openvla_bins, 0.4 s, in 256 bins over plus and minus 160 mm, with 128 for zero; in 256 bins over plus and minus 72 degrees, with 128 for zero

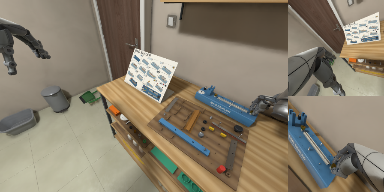R 631 89 647, 1 75 66, 48 -58 65, 6, tips 16 38 135, 25 66 134, 6 55 133, -11 46 61. L -374 -112 374, 0 77 64, -6 64 -76, 104, tips 9 10 133, 25 -112 135, 6 -113 135, -11 -113 131. Base. Camera 570, 0 -76 -64

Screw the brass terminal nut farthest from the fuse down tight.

128 127 129 129 194 183 0 128 128 128 128 127 128 128 128 128 128 128 128 127 128 128 128 128 128 255 128 128 128 128 128 128 128 128 128 128 128 128 128 128 128
